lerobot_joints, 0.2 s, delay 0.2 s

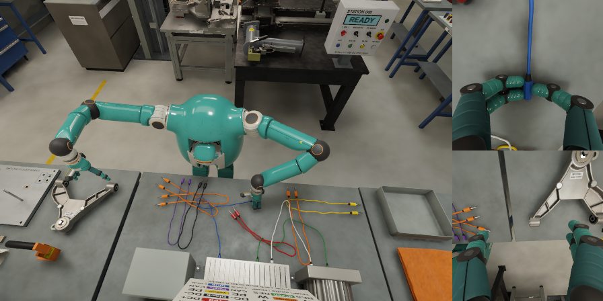R joints 7 102 21 100 -76 104 -74, 343 -503 1083, -1 0 -100, 0 -100 0, 126, tips 0 -75 146, 12 74 147, -12 74 147. L joints 88 82 -109 137 -112 59 -89, 285 277 818, -1 2 -100, -98 -22 1, 9, tips 0 14 128, 12 -13 129, -12 -12 130. Torso joints 472. Base. Camera 798 165 1972, -59 -5 -80, -8 100 0
{"right_j1.pos": 6.9, "right_j2.pos": 101.8, "right_j3.pos": 20.6, "right_j4.pos": 100.1, "right_j5.pos": -75.5, "right_j6.pos": 104.2, "right_j7.pos": -73.6, "right_grip.pos": 100, "right_thumb_x.pos": 0.0, "right_thumb_y.pos": -74.9, "right_thumb_z.pos": 145.6, "right_index_x.pos": 11.5, "right_index_y.pos": 73.7, "right_index_z.pos": 146.7, "right_middle_x.pos": -11.5, "right_middle_y.pos": 73.7, "right_middle_z.pos": 146.7, "left_j1.pos": 88.5, "left_j2.pos": 82.0, "left_j3.pos": -108.5, "left_j4.pos": 136.8, "left_j5.pos": -111.6, "left_j6.pos": 58.7, "left_j7.pos": -89.4, "left_grip.pos": 7, "left_thumb_x.pos": 0.0, "left_thumb_y.pos": 13.8, "left_thumb_z.pos": 128.1, "left_index_x.pos": 11.5, "left_index_y.pos": -12.7, "left_index_z.pos": 129.2, "left_middle_x.pos": -11.5, "left_middle_y.pos": -12.0, "left_middle_z.pos": 129.6, "t1.pos": 472.5, "forward.pos": 0.0, "left.pos": 0.0, "turn_left.pos": 0.0}

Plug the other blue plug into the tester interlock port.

{"right_j1.pos": 6.9, "right_j2.pos": 101.7, "right_j3.pos": 20.7, "right_j4.pos": 100.1, "right_j5.pos": -75.6, "right_j6.pos": 104.3, "right_j7.pos": -73.6, "right_grip.pos": 100, "right_thumb_x.pos": 0.0, "right_thumb_y.pos": -74.9, "right_thumb_z.pos": 145.6, "right_index_x.pos": 11.5, "right_index_y.pos": 73.6, "right_index_z.pos": 146.8, "right_middle_x.pos": -11.5, "right_middle_y.pos": 73.6, "right_middle_z.pos": 146.8, "left_j1.pos": 88.4, "left_j2.pos": 82.0, "left_j3.pos": -108.6, "left_j4.pos": 136.8, "left_j5.pos": -111.6, "left_j6.pos": 58.7, "left_j7.pos": -89.5, "left_grip.pos": 0, "left_thumb_x.pos": 0.0, "left_thumb_y.pos": 5.8, "left_thumb_z.pos": 124.2, "left_index_x.pos": 11.5, "left_index_y.pos": -6.8, "left_index_z.pos": 127.1, "left_middle_x.pos": -11.5, "left_middle_y.pos": -6.0, "left_middle_z.pos": 126.6, "t1.pos": 472.5, "forward.pos": 0.0, "left.pos": 0.0, "turn_left.pos": 0.0}
